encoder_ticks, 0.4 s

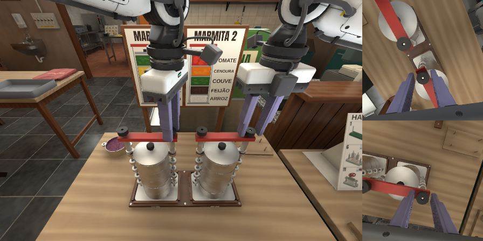R joints 114 41 -89 100 -69 103 -122, 433 -184 304, 0 0 -100, 6 -100 0, 37. L joints 139 8 -124 86 -37 77 128, 432 25 303, 0 0 -100, -95 32 0, 37. Torso joints 363. Base. Head 0 37. Camera 157 0 546, 80 0 -61, 0 -100 0
3341,2515,1038,3182,1260,3220,655,37,3635,2133,637,3030,1622,2919,3500,37,363,0,0,2048,2047,2472

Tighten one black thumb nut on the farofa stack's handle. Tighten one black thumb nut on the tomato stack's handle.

3308,2515,1080,3182,1242,3243,319,21,3679,2102,572,3033,1692,2885,3799,20,364,0,0,2048,2046,2472
